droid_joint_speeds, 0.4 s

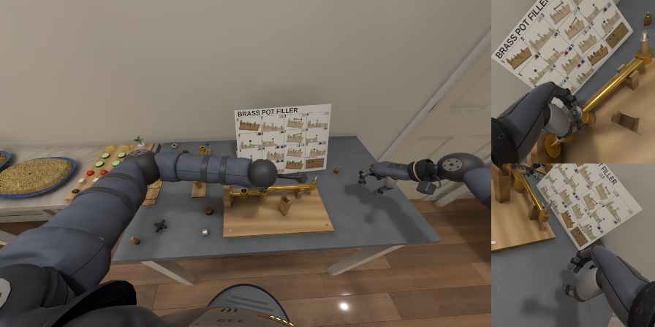R joints 58 72 -66 90 102 -52 -37, 540 -380 111, 0 0 -100, 71 71 0, 30, tips 15 24 124, 24 69 125, 6 69 125, -10 40 66, -22 40 59. L joints 69 21 -87 111 33 -94 90, 491 2 103, 0 0 -100, -100 -5 0, 26, tips 15 -25 124, 24 -65 125, 6 -66 125, -10 -43 56, -22 -42 51. Torso joints 758. Base. Camera 128 12 609, 67 11 -73, 16 -99 0

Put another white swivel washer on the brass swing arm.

[0.00, 0.00, 0.00, 0.00, 0.00, 0.00, 0.00, 0.69, 0.000, 0.000, 0.000, 0.000, 0.000, 0.000, 0.000, 0.000, 0.000, 0.000, 0.000, 0.000, 0.000, 0.000, 0.000, 0.00, 0.00, 0.00, 0.00, 0.00, 0.00, 0.00, 0.60, 0.000, 0.017, 0.000, 0.001, -0.021, 0.000, 0.000, -0.018, 0.000, -0.001, 0.004, 0.010, 0.001, 0.003, 0.006, 0.000, 0.000, 0.000, 0.000]
